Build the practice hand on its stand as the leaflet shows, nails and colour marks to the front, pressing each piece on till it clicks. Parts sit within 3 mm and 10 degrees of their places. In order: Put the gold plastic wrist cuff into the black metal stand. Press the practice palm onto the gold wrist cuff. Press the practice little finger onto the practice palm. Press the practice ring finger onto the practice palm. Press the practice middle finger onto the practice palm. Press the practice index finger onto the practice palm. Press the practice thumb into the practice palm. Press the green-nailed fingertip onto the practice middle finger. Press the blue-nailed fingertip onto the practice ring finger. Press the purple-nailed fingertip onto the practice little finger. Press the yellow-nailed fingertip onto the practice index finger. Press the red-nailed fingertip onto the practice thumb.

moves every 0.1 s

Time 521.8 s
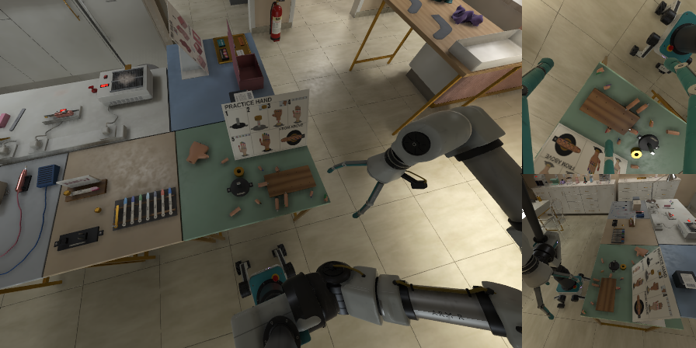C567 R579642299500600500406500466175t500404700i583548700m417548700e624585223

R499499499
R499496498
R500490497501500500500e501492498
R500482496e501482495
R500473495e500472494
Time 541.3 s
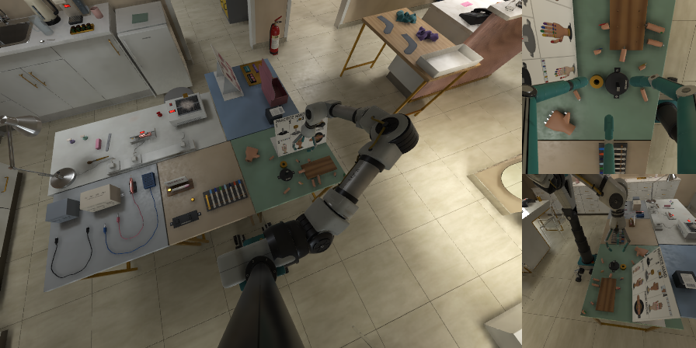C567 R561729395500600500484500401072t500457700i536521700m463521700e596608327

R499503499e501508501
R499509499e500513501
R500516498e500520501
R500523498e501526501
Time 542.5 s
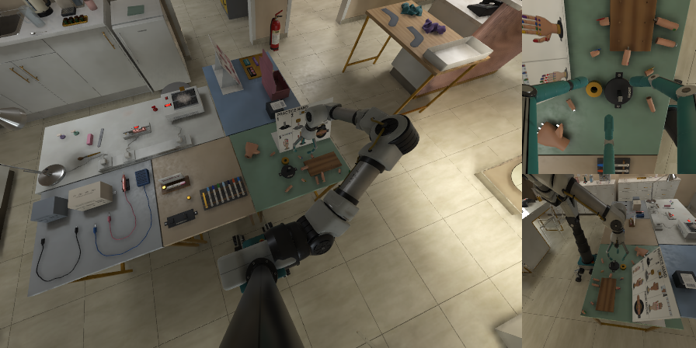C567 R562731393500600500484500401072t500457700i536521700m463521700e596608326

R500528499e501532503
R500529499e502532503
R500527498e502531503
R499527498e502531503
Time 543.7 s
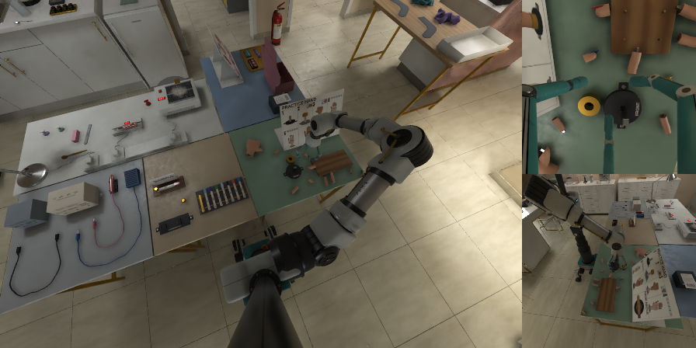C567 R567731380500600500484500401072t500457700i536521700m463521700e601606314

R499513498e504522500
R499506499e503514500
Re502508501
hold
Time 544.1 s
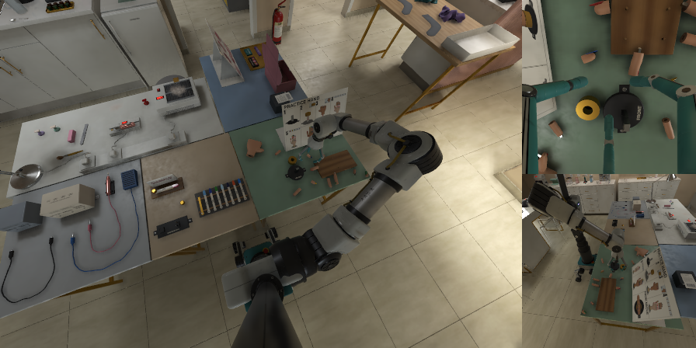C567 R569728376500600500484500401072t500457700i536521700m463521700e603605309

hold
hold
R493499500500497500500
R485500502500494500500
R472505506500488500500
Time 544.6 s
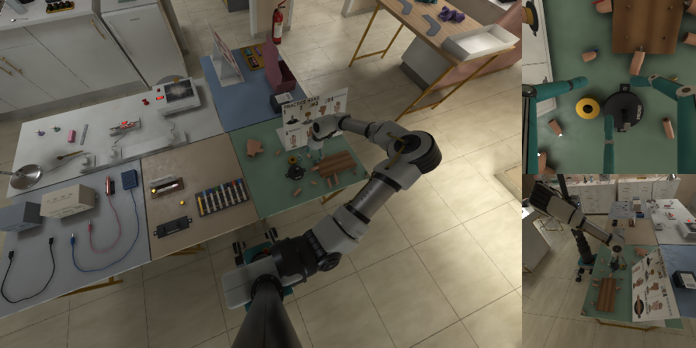C567 R567729376500600500486500401072t500457700i536521700m463521700e602605310

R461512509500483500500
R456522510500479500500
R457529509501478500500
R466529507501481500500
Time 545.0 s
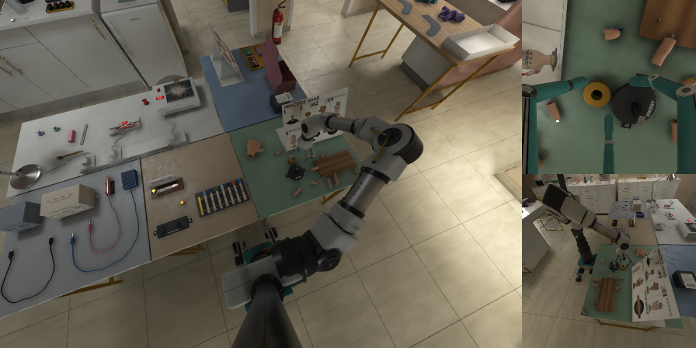C567 R555734379501600499506499400072t500457700i536521700m463521700e594608319

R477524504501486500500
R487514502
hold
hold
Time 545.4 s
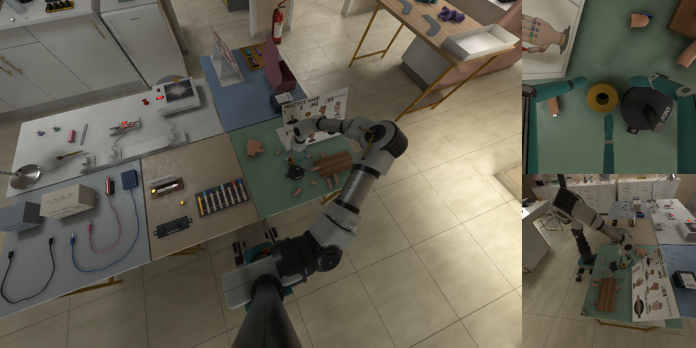C567 R549741381501600500519500402072t500457700i536521700m463521700e590611324

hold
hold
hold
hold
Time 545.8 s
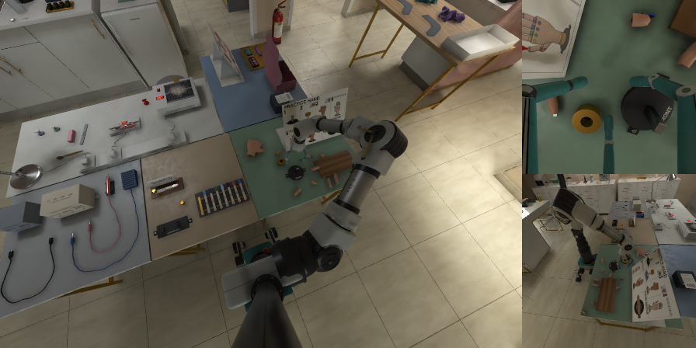C567 R549741381501600500519500402072t500457700i536521700m463521700e590612324

hold
R490495497500494500500
R479492495500488500500
R459491493500478500500e489505509
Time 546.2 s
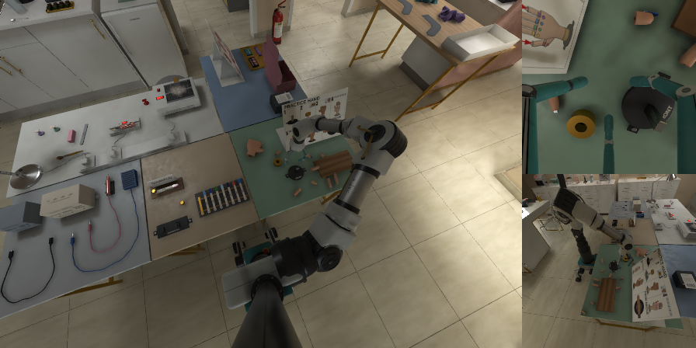C567 R547740380500600500523500403072t500457700i536521700m463521700e589611324

R445494491500472500500e484511515
R446501492500472500500
R456506493500477501500
R473506495500486501500
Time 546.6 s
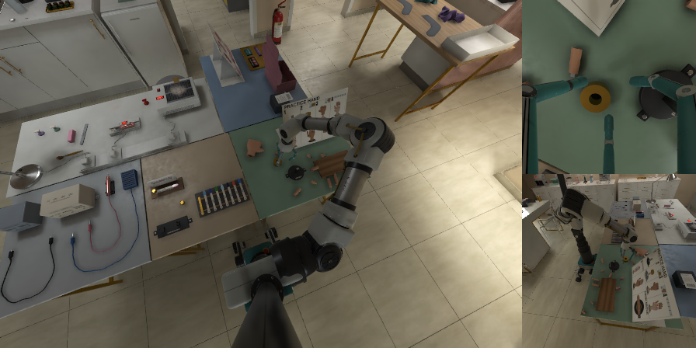C567 R531740378501600500550500413072t500457700i536521700m463521700e583613329

hold
R495500498
hold
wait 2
R495502498
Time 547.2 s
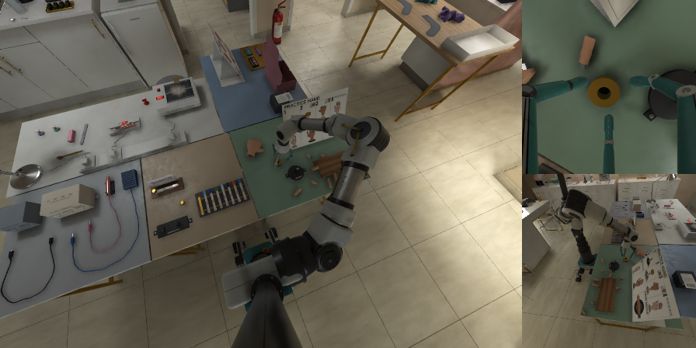C567 R528741378500600500555500417072t500457700i536521700m463521700e582614330

R491507498e498511506
R491515498e498518509
R494521498e499522510
R498521498e498519509
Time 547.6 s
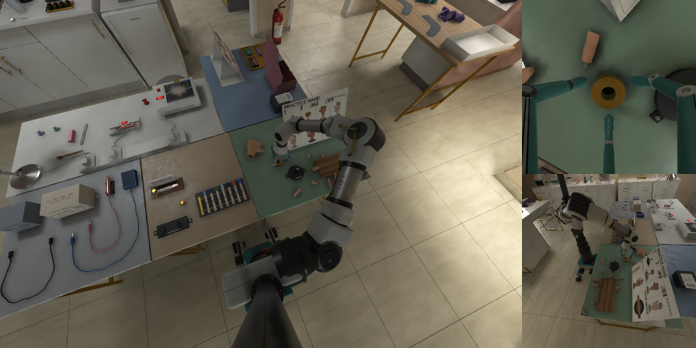C567 R526745377500600500555500417072t500457700i536521700m463521700e581618332

R499516499500500500500e499513506
R499508499e500510504
hold
hold
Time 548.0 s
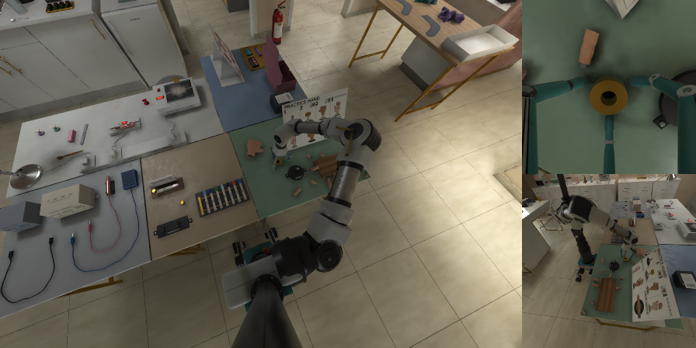C567 R525748378500600500555500417072t500457700i537521700m464521699e580620334

hold
R500500499t500503500i497499500m502498500
R500498499t500505500i496497500m504497500
R500495499t500505500
R500493498t500505500i496497500m504497500
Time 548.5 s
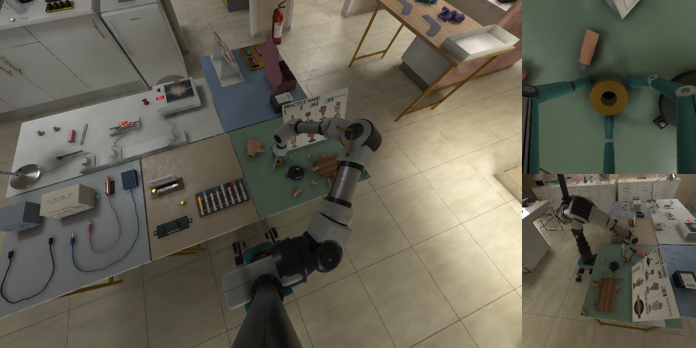C567 R526748377500600500555500417064t500462700i534519700m467519700e580620333

R500493498t500505500i495498500m504497500
Rt500505500i495498500m504497500
Rt500505500i495498500m505498500
Rt500506500i496497500m505498500
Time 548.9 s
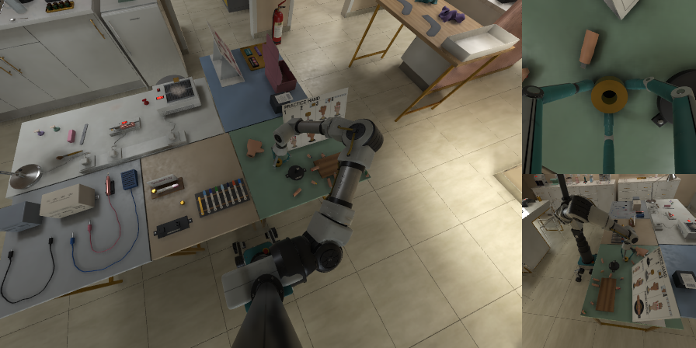C567 R526747377500600500555500417052t500468700i529517700m472516700e581619332

Rt500501500i496497500m505498500
Rt500506498i492495498m508495498
R499496499t500517495i479488493m520487493
R499492499t500527491i466482487m532481487
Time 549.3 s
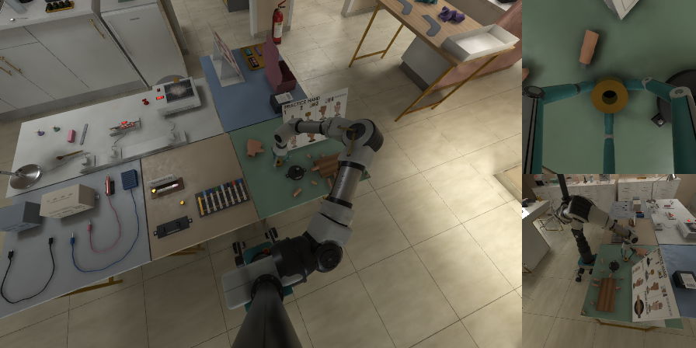C567 R526747377500600500555500417048t500470699i527516699m474515699e581619332

R503481496500497500500t500528491i464480486m534479486
R510468492500493500500
R522457484500488500500t500526492m534479486
R536450476500482500500
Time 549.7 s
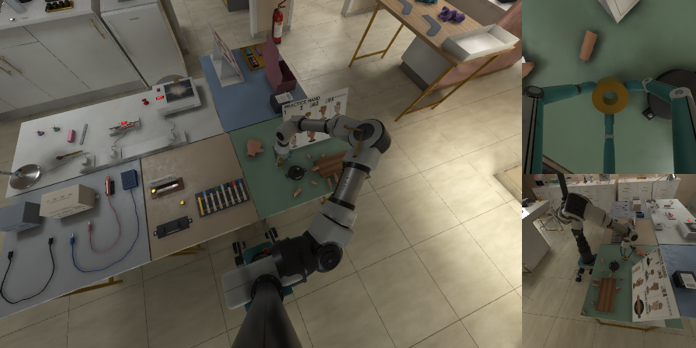C567 R529739375500600500560500420047t500472698i526516699m474516699e586615328

R548452468499478500500
R557460463499476500500
R555473463499477500500
R546487469499481499500
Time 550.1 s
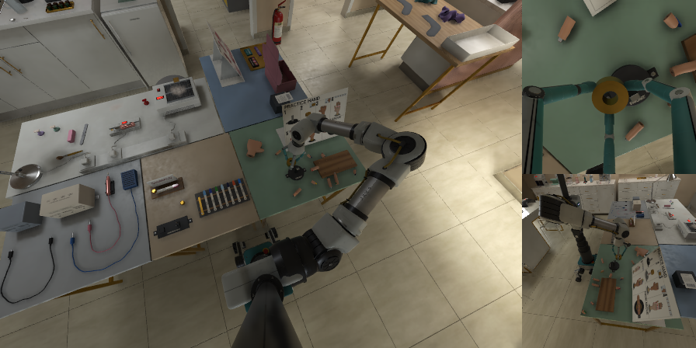C567 R545726366499600500578501437047t500472698i526516699m474516699e606613313

R530496478499487499500
R516500488
R506500494499497499500
R501499497
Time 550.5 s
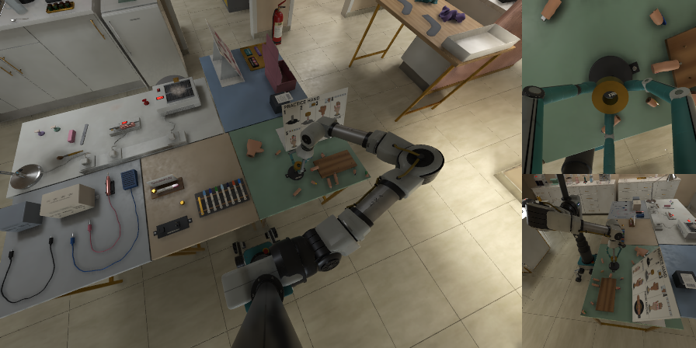C567 R552725360499600499584500446047t500472698i526516699m474516699e614617306

hold
hold
R499504500500500499500
R499509501499500498500
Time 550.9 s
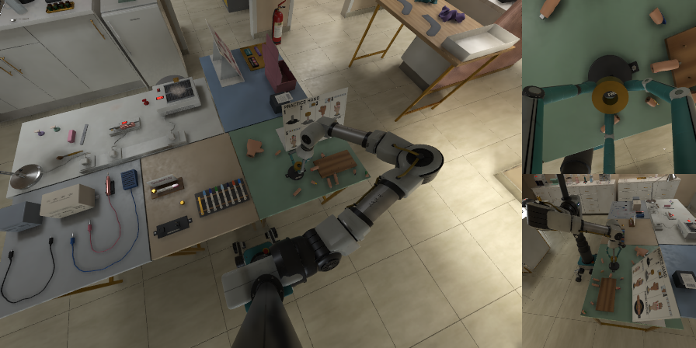C567 R552726360500600499585499447047t500472698i526516699m474516699e614617307

R499513501
R500514501
R500512500
R500509499
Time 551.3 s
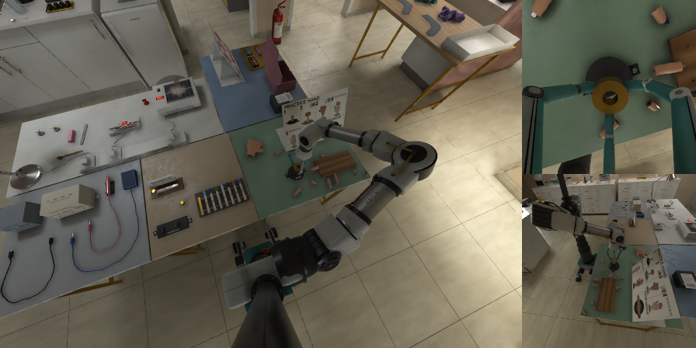C567 R553730361501600498585498447047t500472698i526516699m474516699e611617309

R499506499
R499504498
R500503499t500525493m535479486
R500501499
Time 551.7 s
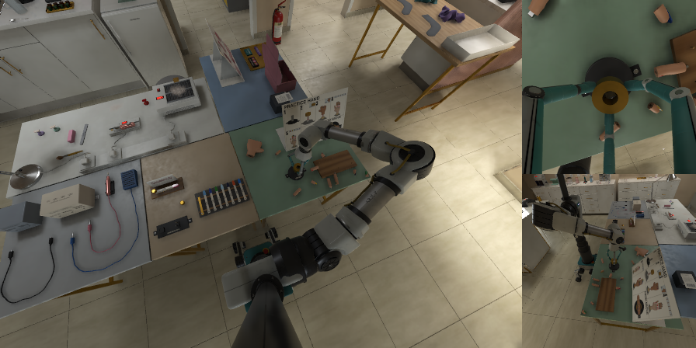C567 R553732361501600498585498447047t500472698i526516699m474516699e611618310

hold
hold
R499504499
R499510499
R499518499
